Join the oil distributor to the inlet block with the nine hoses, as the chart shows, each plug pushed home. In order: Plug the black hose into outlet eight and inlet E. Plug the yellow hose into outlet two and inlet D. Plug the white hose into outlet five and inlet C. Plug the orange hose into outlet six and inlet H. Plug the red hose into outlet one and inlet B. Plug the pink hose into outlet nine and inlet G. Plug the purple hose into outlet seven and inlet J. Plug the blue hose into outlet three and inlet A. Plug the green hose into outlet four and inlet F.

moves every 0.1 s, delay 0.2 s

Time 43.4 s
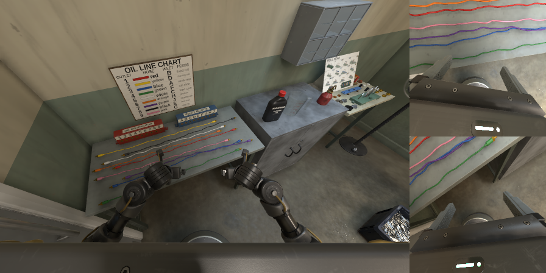C550 R536662326500587549600500500110e579644244 L460661328500587549600500501110e412643248 E500550

hold
hold
R500500500
B503500500
R500500500 B512500500
B525500500
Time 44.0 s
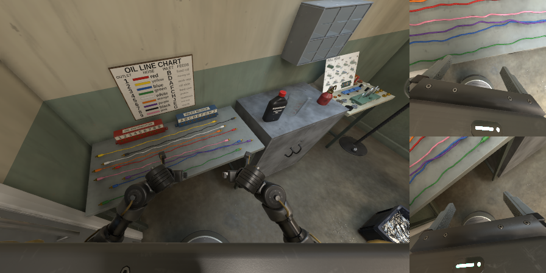C550 R537661323501588548600500498110e580644242 L462662325500588548600500499110e413643247 E500550

B539500500
B550500500
L500502504 B558500499
B562500499
B564500499
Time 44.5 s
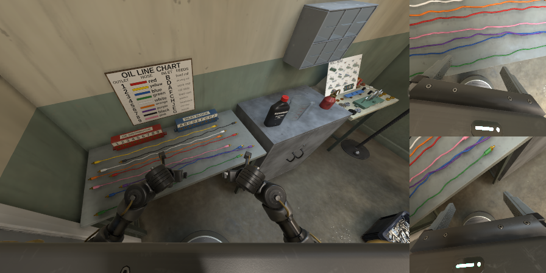C550 R537661323501588548600500498110e580644245 L462661325500588548600500499110e413643250 E500550

B563500500
B559500500
B551500500
B541500499
B528500499
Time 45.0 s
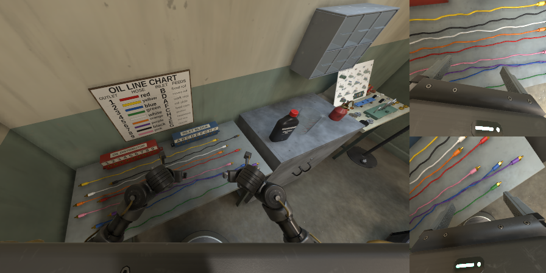C550 R537662323501588548600500498110e580644241 L462662324500588548600500499110e413643246 E500550

B515500500
B505500505
B500500517
B499500534
R499500501 B499500550
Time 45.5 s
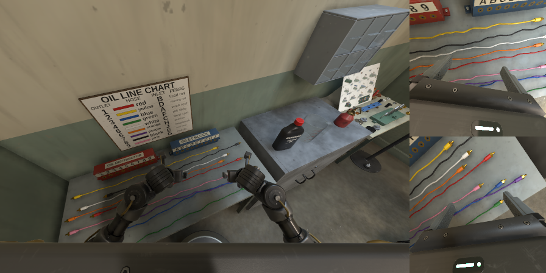C550 R537662323501588548600500498110e579644241 L462662324500588548600500499110e413643246 E500550

R498500502 L498501501 B500500562
R498500501 B500500568
B500500569
L500499499 B500500566
B500500558
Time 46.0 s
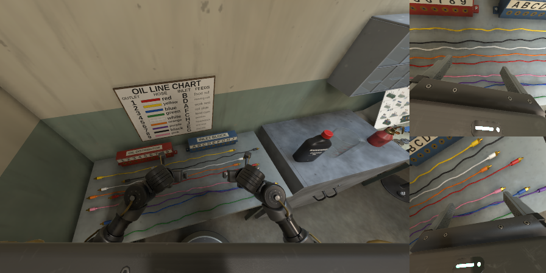C550 R537661323501588548600500498110e580644242 L462662324500588548600500499110e413643246 E500550

B500500545
B500500530
R501500500
R502500499 L502500500
hold
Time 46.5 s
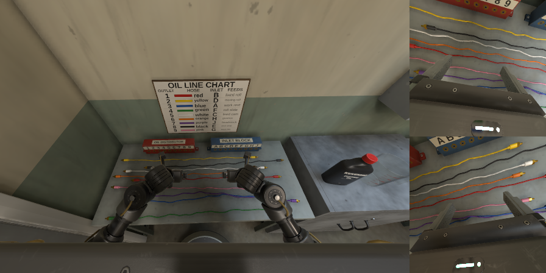C550 R537661323501588548600500498110e580644242 L462662324501588548600500499110e413643246 E500550

hold
L500500500500501500500
hold
hold
hold
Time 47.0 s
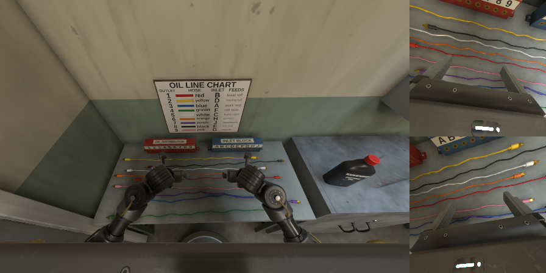C550 R537661323501588548600500498110e580644242 L462662325501588548600500499110e413643246 E500550

R512502505499507501500 L491503505497490499460
R525505511497514501460 L481506511495481498460
R538507518495522502460 L475508515494475498460
R545509522494526503460 L474509515493474497460
R549509523495529503460 L474509515493473496460
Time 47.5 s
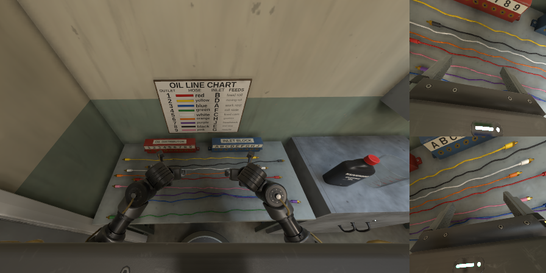C550 R543663326506589545599501486110e579644243 L457663328495590544599498515100e415643250 E500550

R550509522495529504460 L475509514494473496460
R551509522496529504460 L475508514495473496460
R550510523496529505460 L474508514496473495471
R550509524497530505471 L474509515496473494500
R549509523497529506500 L474509515496473494500
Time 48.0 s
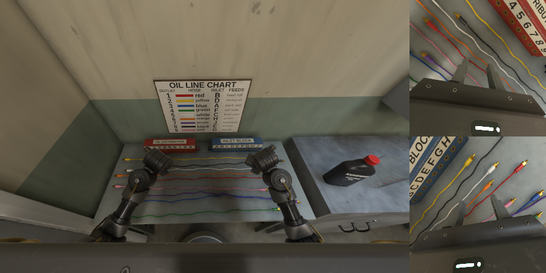C550 R566667336517593532582504444049e579643250 L445667334485594529583496555035e418643255 E500550

R550509522498529506500 L474509515497473493500
R551510522498529506500 L475509514498473493500
R550511523499529506500 L475511514499473493500
R548513522500528506500 L476511514500474493500
R542514519501526505500 L476513513500474493500
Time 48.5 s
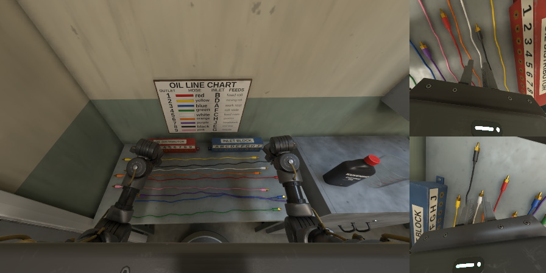C550 R592672347519597517543507410020e581640263 L432672342486598515547493588020e421642262 E500550

R534513515501521503500 L479514512500476494500
R525510512501513502500 L483513510501482496500
R518507508501506501500 L487510507501489498500
R509504504 L493505504501495499500
hold
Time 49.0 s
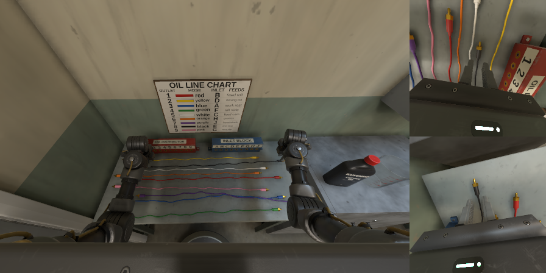C550 R612679356515598510503510400020e585633276 L421680349492599510504490599020e423640268 E500550

hold
R500499500
hold
R501506500498500500500 L499507500498499500500
R501518501494499500500 L498518499494496500500
R502525501492499499500 L498524500492495500500
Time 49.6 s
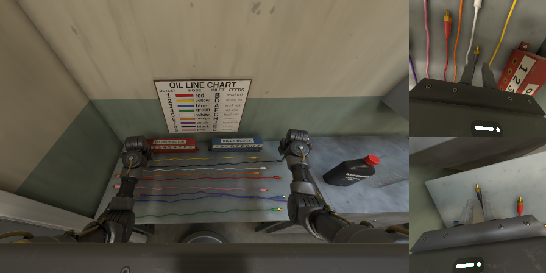C550 R614680357516598510502510401020e585633277 L420680350492599510501490599020e423640268 E500550

R501524500493499499500 L499523501493496500500
R501517500 L499517501
R500510499 L500511499499499500500
R500504499500500500500 L500505498
hold
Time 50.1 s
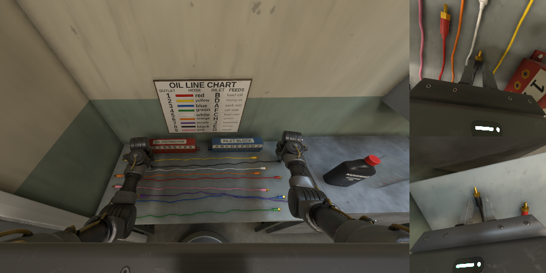C551 R614690357516599501503500400020e586630281 L419690349492600500495500600020e424638272 E500550

hold
hold
R500500500500500500479 L500500500500500500479
L500500500
hold
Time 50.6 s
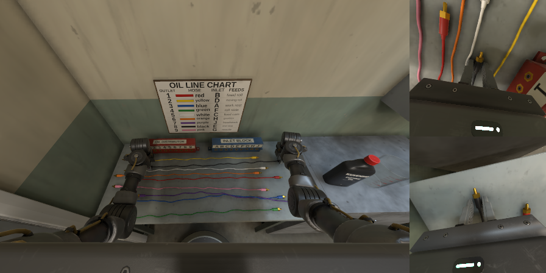C550 R614691357516599501503500400020e586630282 L419692350492600500495500600020e424638272 E500550

hold
hold
hold
hold
hold
R498488497502498500500 L502487497502503500500
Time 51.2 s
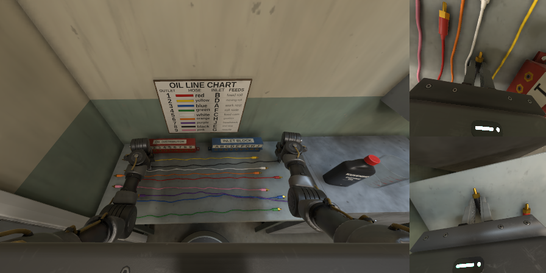C550 R614691357516599501503500400012e586630282 L419692350492600500495500600012e424638272 E500550

R495474494504495500500 L504474495504507500500
R488464490506486500500 L509465491506516500500
R480462486507477499500 L515465489507524501500
R468470482505472498500 L525472489504529502500
R458481481501470498500 L534480490500531503500
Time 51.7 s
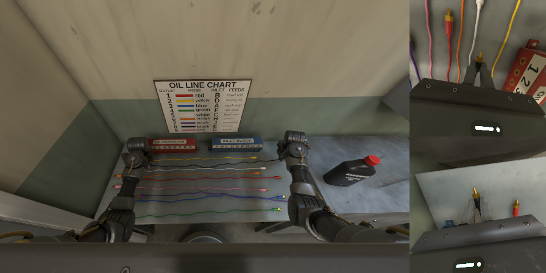C550 R611681354516598509517506402012e585633276 L421681347492599508510493599012e424640268 E500550

R452492481497469498500 L540490491498531503500
R450496482497469497500 L543495493497532502500
R449499484497469498500e473508484 L543498495497531502500
R448499488497470499500e471506490 L543498498498531501500
R446500496497469499500e473503497 L543500504498531501500
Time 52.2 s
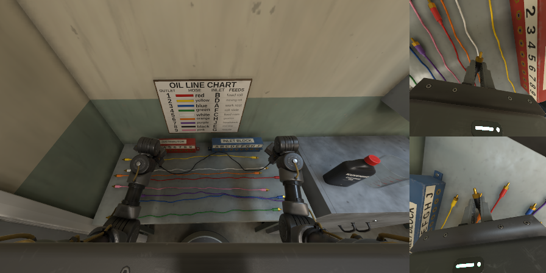C550 R586673345512598518568505427012e573642261 L442674342493599512565496576012e430642263 E500550

R446502504497469498500e477500504 L543502511498531501500
R449504514497470499500 L540504518497531501500
R452506520498470500500 L537506522497531501500
R455511526498470500500 L534510525498531500500
R461517528498471500500 L528515527499530500500
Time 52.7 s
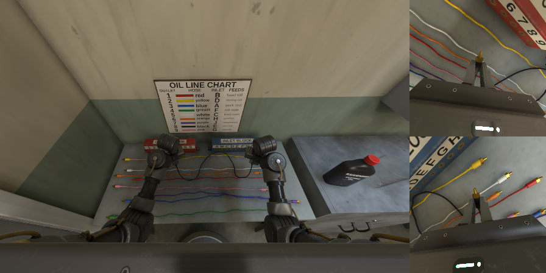C550 R560674348505598518596500472012e561641265 L463675348497599510595500530012e441639271 E500550

R476522528499481500500 L517521527499520499500
R490523526500492501500 L507523527500510499500
R499517523 L501518524
R500509519 L499510520
R501503510 L498503511500499500500
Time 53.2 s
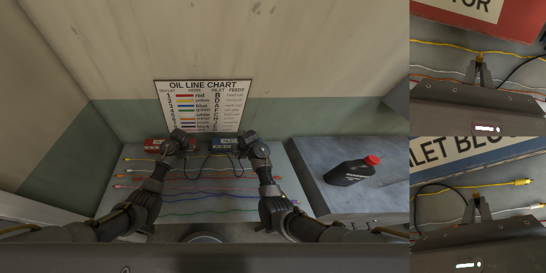C550 R549684361500599516600500501012e560636275 L471684360500600508600500500012e446633281 E500550

R501500503
hold
hold
L500500500
R500500502 L500500503
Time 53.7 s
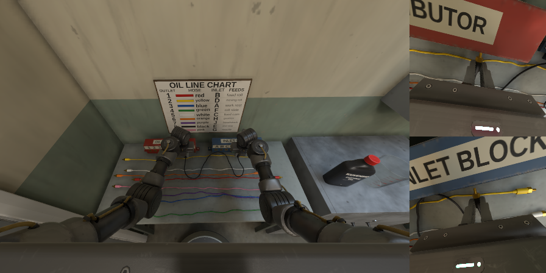C550 R550685365500599517600500500012e562634280 L471685364500600508600500500012e446630287 E500550

R500500506 L500500506
R500500509 L500500509
R500500511 L500500511
R500500513 L500500513
R500500516 L500500516
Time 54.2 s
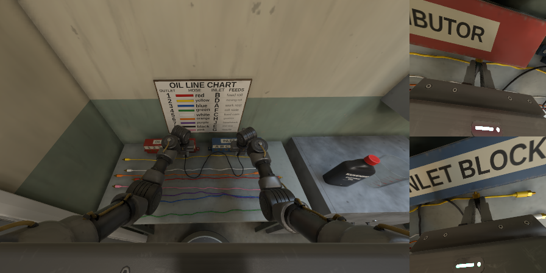C550 R550685367500599517600500500012e562633282 L471686367500600508600500500012e446629289 E500550

R500501517 L500500517
R500501516 L500500516
R500501511 L500501512
R500500501 L500500502
R500500498 L500500499
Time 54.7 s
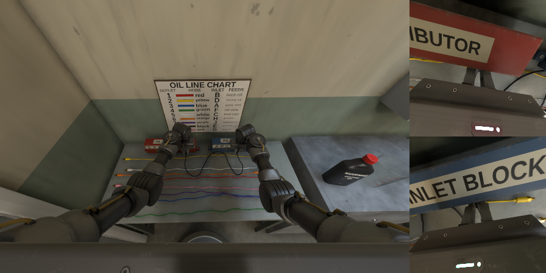C550 R550685372500599515600500500012e562630289 L471686371500600506600500500012e446625296 E500550

R500500498 L500500499
R500500498 L500500499
hold
hold
hold
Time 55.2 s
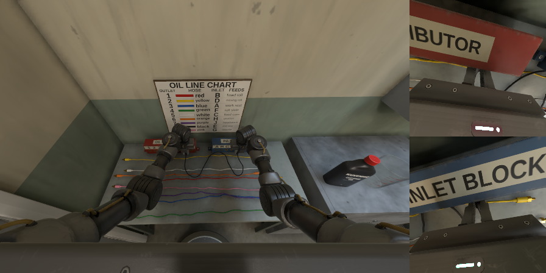C550 R550685370500599517600500500012e562631285 L471686369500600508600500500012e446627292 E500550

hold
L500500498
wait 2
R500500498500500500510 L500500498500500500510
R500500498500500500509 L500500498500500500509
hold
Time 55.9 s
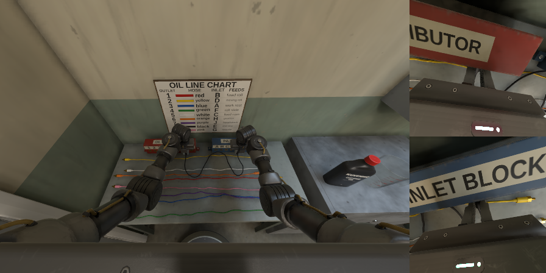C550 R550685370500599517600500500012e562631285 L471686369500600509600500500012e446627291 E500550

hold
R500498499 L500498499
R500489499 L500487499
R501479498499501500500 L497476498500498500500
R504475497499509501500 L482471496501489500500
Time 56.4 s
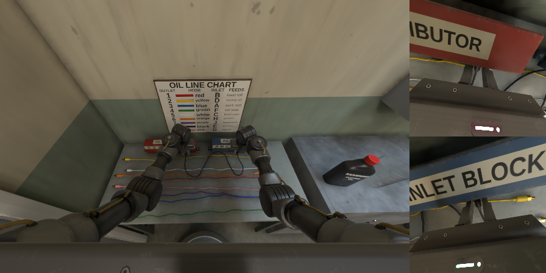C550 R550685370500599517600500500021e562631285 L471685369500600509600500500021e446627291 E500550

R507479496498518502500 L465476494501479499500
R511486496498524503500 L451486494501472498500
R513492497498526503500 L445496495501470498500
R515497497498527503500 L442500495501470499500
R515499496498527504500 L443500495502470500500
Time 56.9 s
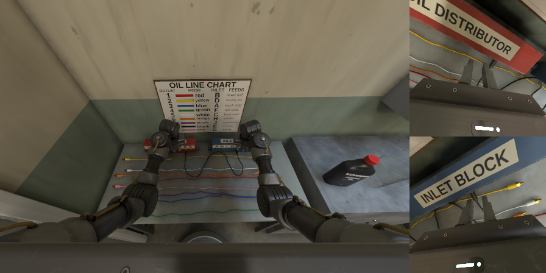C550 R554675368501599514595504470021e560632284 L453674367499599510593497535021e440632286 E500550

R516500496499527504500 L443500495502470500500
R516500496499527504500 L443500495502470500500
R516500497500527504500 L443500495502470500500
R516500497500528504500 L442500495502469501500
R516502497500527503500 L443500495502470501500
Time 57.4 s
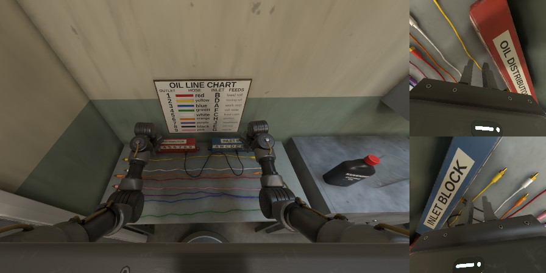C550 R561674366499599512573509432021e562632283 L427674365495599512566495575021e430634283 E500550

R517503497501527503500 L442501496502470501500
R516504497502527504500 L444504497502470501500
R515505498502527504500 L446507499502471502500
R514506499502527503500 L452509500502474502500
R514508499502526503500 L460510502502479502500
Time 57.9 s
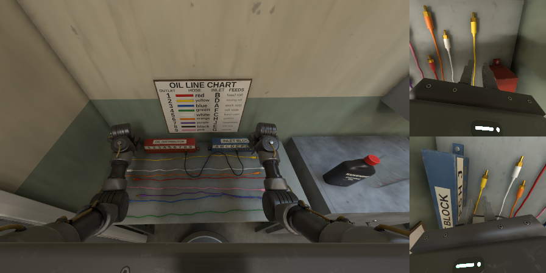C550 R569676365499599514532514406021e564634281 L398675364488599510518492598021e417633282 E500550

R512510499502522502500 L471510502501487501500
R511511499502518502500 L480508502501494501500
R506507499501510501500 L490504501
L497501500500500500500
L500500500
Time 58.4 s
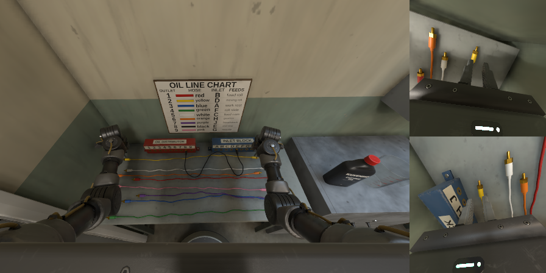C550 R575680364500598518493518402021e566635278 L381680365483598509492490599021e411629285 E500550

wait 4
L500499500
hold
L500500501
hold
hold
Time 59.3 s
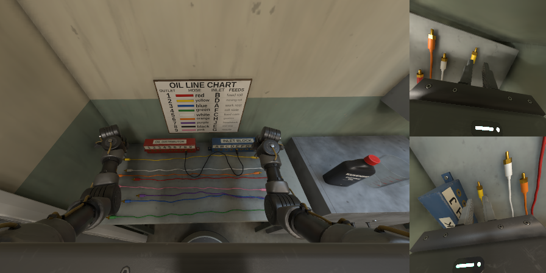C550 R575680364501598518492518402021e566635278 L381680365484598509492490599021e411629286 E500550

hold
R500512500495500498500 L500511497496503500500
R501523500491500497500 L500523494492507500500
R501526500491500497500 L500526495492507500500e497496505
R500521500494500498500 L500521498495504500500e497497503
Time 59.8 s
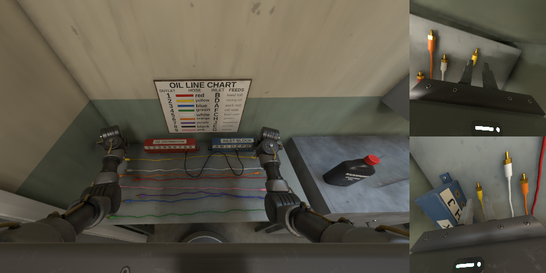C550 R576685364503599511492512401021e567634282 L381685364484599504497495600021e411628288 E500550

R500514499497500499500 L499514498e499498502
R500507499 L500507498500501500500
hold
hold
hold
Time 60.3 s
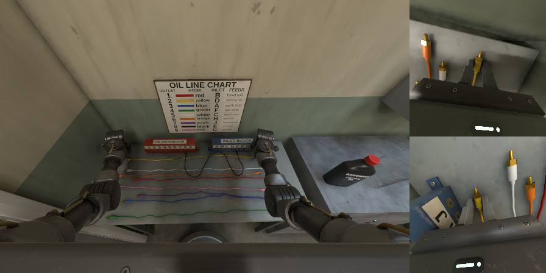C550 R576692364505600506493506400021e566632284 L381691363483599500501500600021e410627289 E500550

R500500500500500500479 L500501500500500500479
hold
hold
L500499500
hold
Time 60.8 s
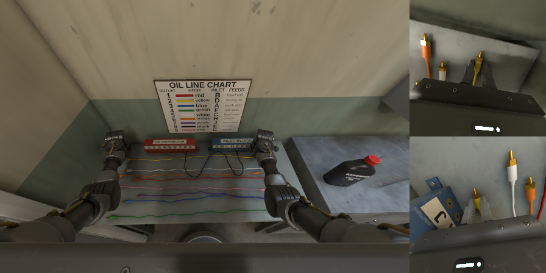C550 R576692364504600506493506400012e567632284 L381691363483599500501500600013e410627288 E500550

hold
hold
R500500500
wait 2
R499488498501498500500 L501489498501501500500
R498477495503495500500 L503478495503503500500
R496471491505487499500 L505470492505512501500
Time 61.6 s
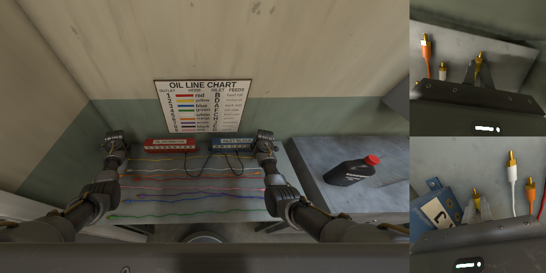C550 R576690364504600506493507400012e567632283 L381690363483599501502499600012e410628287 E500550

R494471488505478499500 L509468488507521501500
R490473485503473498500 L514471484505526502500
R487478482501472498500 L519478481502527502500
R482486478499471498500 L525486479499528502500
R480491477497471498500 L528492477498528502500
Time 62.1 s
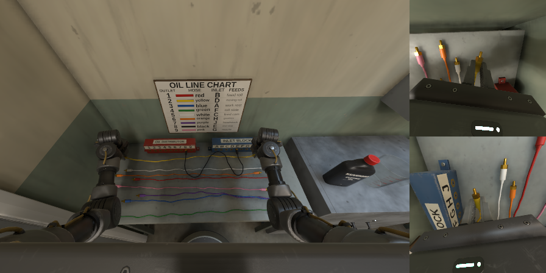C550 R572677359503599514525513404012e568636276 L385676358484598514531491595012e411634277 E500550

R478495476496471497500e487506485 L530496477497527502500
R476497477496471497500 L531498478497527502500
R473499480497472498500 L533499482498528501500
R471500486497472498500 L535501487498528501500
R471502495497472498500 L536502498498527501500
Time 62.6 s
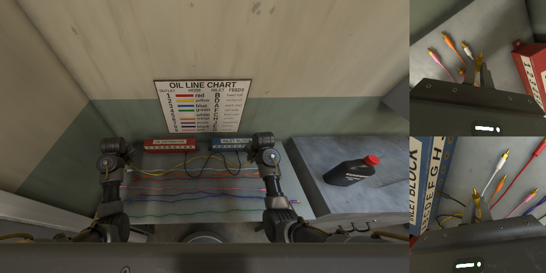C550 R561674347502599511570507428012e563640267 L400673346488598518572496569012e420641265 E500550

R471503506497471498500 L535504508497527501500
R472505516497471499500 L532505518497528501500
R476508522497472499500 L528508523498528500500
R480512524498472499500 L523513526498526500500
R486516524498474499500 L518518526498523500500
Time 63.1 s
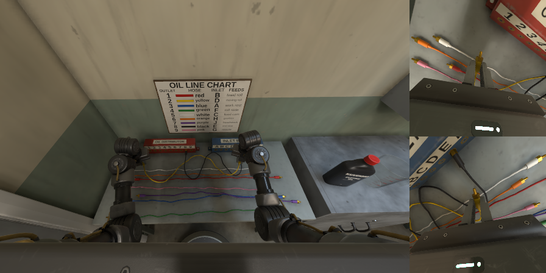C550 R546675349500600506596502471012e556639269 L417675348495598518596500527012e430642264 E500550

R492520524499484500500 L510520525499514500500
R497521524500494500500 L503520523
R499515521 L500514520
R500507517 L499506516
R500501510 L500501510501500500500
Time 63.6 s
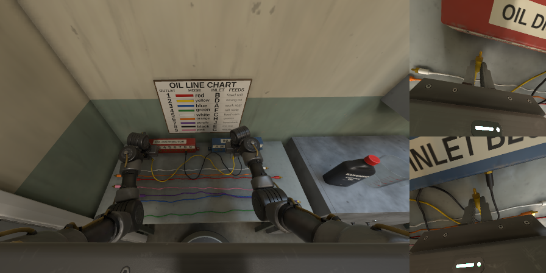C550 R541685361500600503600500501012e555632282 L423684361500599516600500500012e430638275 E500550

hold
hold
R501500499
hold
hold
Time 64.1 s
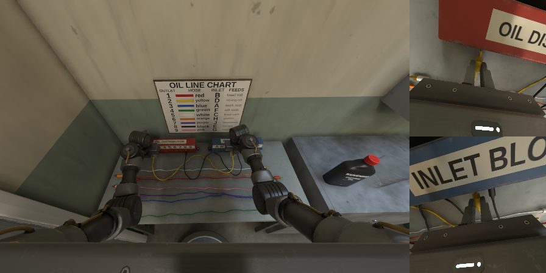C550 R541685365500600504600500500012e556630287 L423685364500599517600500500012e428636278 E500550

R500500503499500500500 L499501503
R500500506498500500500 L499501507
R499500510498500500500 L499500510
R499500512 L499500512
R500500514 L500500514
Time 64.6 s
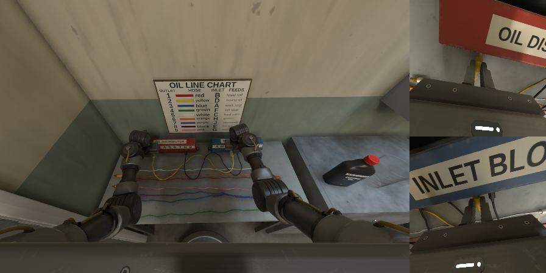C550 R542686367500600502600500500012e556629289 L423685366500599517600500501012e428635280 E500550

R500500519 L499500517
R500500517 L499500517
R500501514
R500501506 L499500505
R500501499 L499500499
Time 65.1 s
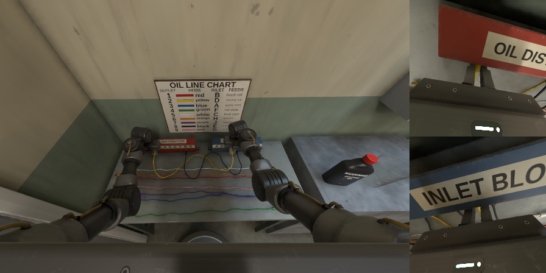C550 R541686372500600500600500500012e556623297 L423686372500599515600500500012e427632287 E500550

R500500498 L500500498
R500500498 L500499498
hold
hold
R500500498500500500510 L500499499500500500510
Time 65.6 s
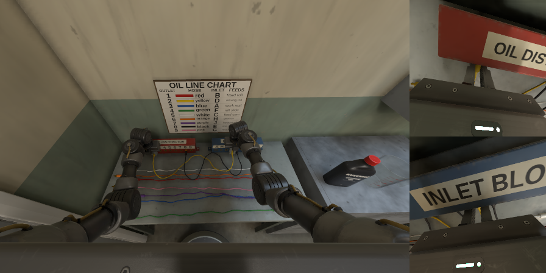C550 R542686370500600502600500500012e556625293 L423685369500599517600500501012e427633283 E500550

R500500498500500500509 L500499499500500500509
hold
hold
R500497500 L500498499
R501487499 L500488499
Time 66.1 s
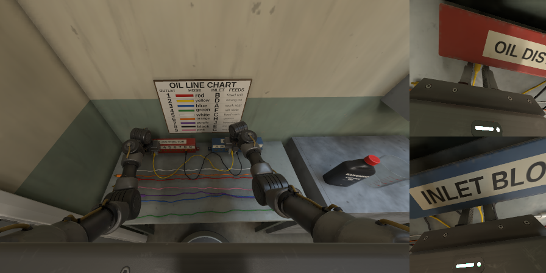C550 R542686369500600502600500500021e556626293 L423685369500599517600500501021e427633283 E500550

R503476497500501500500 L499478497500498500500
R515472490501509501500 L494473493500490499500
R529477482501519501500 L489477488500481499500
R537487478501526501500 L484485485500474498500
R537495480501529501500 L481494484499472498500
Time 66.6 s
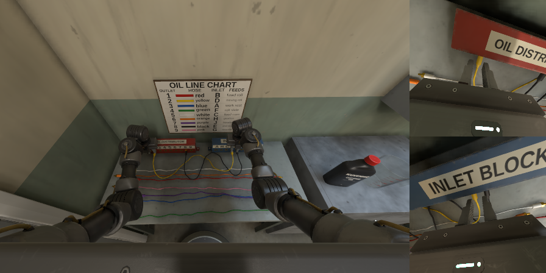C550 R547676366499600503599501488021e556629287 L421676367499599517599499514021e429634281 E500550

R534500483501531502500 L478499484500471498500
R531501485501531501500 L477500484500471498500
R529501485502531501500 L477501483500471498500
R528500485502531500500 L477500483501471499500
R527501486502530500500 L478500482501471499500
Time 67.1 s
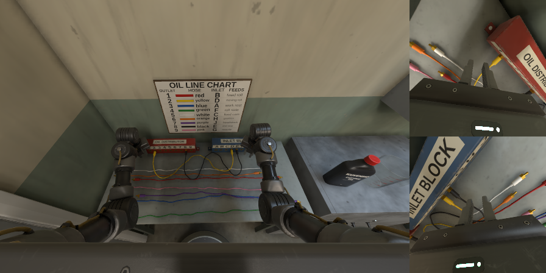C550 R564674356499600506579504439021e562636277 L410674358494599515580495560021e425637275 E500550

R526502487502530500500 L478501483501471499500
R525504488502530500500 L478503483501471499500
R523506489502530500500 L478505484501472499500
R522508489502530499500 L478508485502472499500
R521509490502529499500 L479510486502473499500
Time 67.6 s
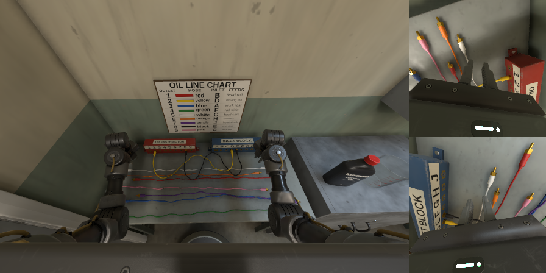C550 R576675351502600509542507409021e568639271 L399675351490599513544493590021e419639270 E500550

R519510492502524499500 L483511488501478499500
R515511494501517499500 L487510491501485500500
R509507497 L493507496
R503503499500502500500 L498504498500498500500
L500500500
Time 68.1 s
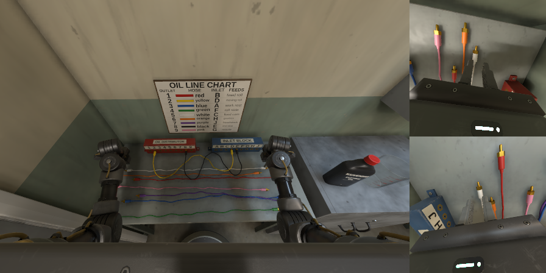C550 R585681346508599510501510400021e575640265 L390680345486598511507490599021e414640264 E500550

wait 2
L500500500
R500502500 L500502500499500500500
R500511499496499500500 L499512500496497500500
R500522498492497500500 L498523499492494500500
R500525499493497499500 L498525499492495500500
